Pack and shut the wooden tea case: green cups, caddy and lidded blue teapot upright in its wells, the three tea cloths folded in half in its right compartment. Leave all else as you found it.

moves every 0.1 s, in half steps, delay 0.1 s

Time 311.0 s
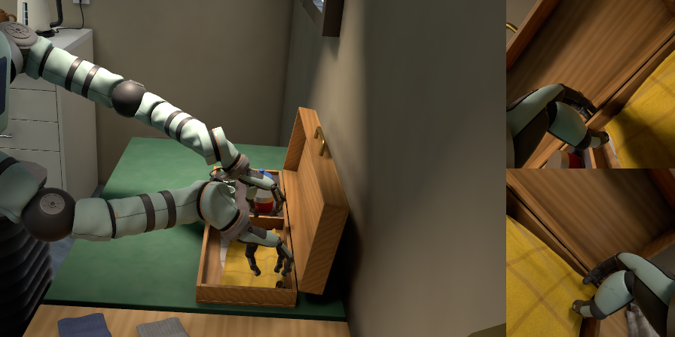C523 R520663492519598500598481501034t513517604i518554605m503572605e422620458 L518657544520598500402520499032t513483604i518438605m503438605e428607590

hold
hold
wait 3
R494490501t500493501i500516500m500495500 L492496501500500502500
R492484499500500502500t500488501i500521500m500501500e505490493 L486494502
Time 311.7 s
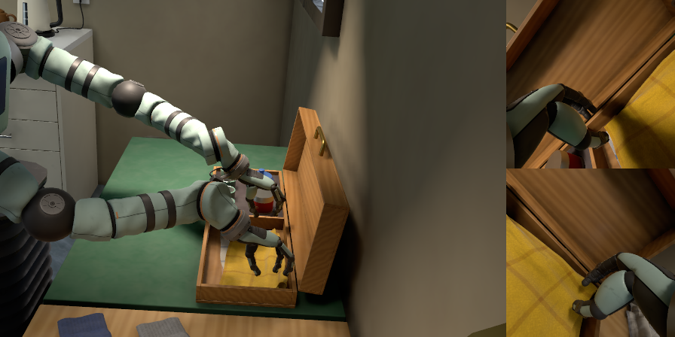C523 R519662492519598500598481501035t513516604i518555606m503573605e422620458 L518657543519598500402519499032t513483604i518438605m503438605e428607590

R488476500t500484500i500524500m500506500 L478492502500500502500
R482468501501498504500 L469490499499500504500
R470468503501498506500 L462488500499500506500
R458472505499500508500 L458490501499500508500
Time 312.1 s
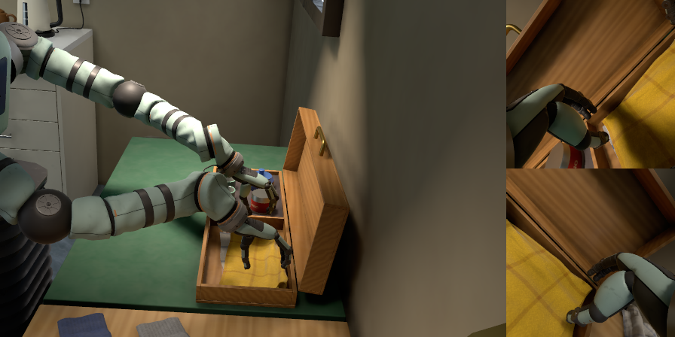C523 R516657492516599500599484502064t513501604i518578606m503578605e421619453 L512656543516599500401516499032t513483604i518438605m503438605e428609595

R452480504499500508500 L458488501499500508500
R450486504501500508500 L457490499501500508500
R450488502501500508500 L458490501501500508500
R450488504499500508500 L458488501499500508500
